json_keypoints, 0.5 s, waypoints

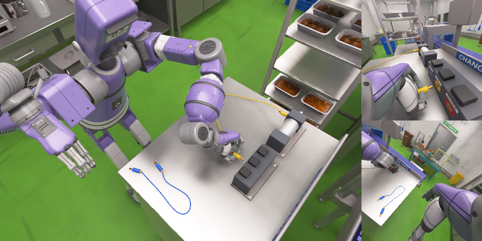R 300 -294 1313, 0 0 -100, 100 0 0, 96, tips 15 -12 123, 21 106 124, 4 106 125, -13 107 122. L 591 65 1077, 48 -3 -88, -6 -100 0, 2, tips 17 -34 107, 18 -57 109, 6 -45 63, -10 -43 56. Base. Camera 703 -350 1847, -38 44 -81, 79 62 -3
{"right": {"points": [300.2, -294.0, 1432.6, 242.2, -294.0, 1312.5, 358.2, -294.0, 1312.6], "thumb": [14.9, -12.0, 123.1], "index": [21.1, 105.6, 124.2], "middle": [3.9, 106.3, 125.3], "ring": [-12.6, 106.7, 121.6]}, "left": {"points": [534.1, 68.4, 1182.6, 590.5, 53.9, 1077.2, 591.9, 75.8, 1077.2], "thumb": [16.9, -33.8, 106.5], "index": [18.3, -56.6, 109.3], "middle": [6.4, -44.9, 62.7], "ring": [-10.0, -43.2, 55.6]}, "base": [0.0, 0.0, 0.000]}

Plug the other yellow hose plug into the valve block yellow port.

{"right": {"points": [300.2, -294.0, 1432.5, 242.2, -294.0, 1312.5, 358.2, -294.0, 1312.5]}, "left": {"points": [555.2, 71.4, 1187.6, 603.8, 53.8, 1078.8, 606.6, 73.6, 1078.7], "thumb": [17.2, -38.9, 103.4], "index": [19.4, -49.1, 105.5], "ring": [-9.9, -42.4, 56.1]}}
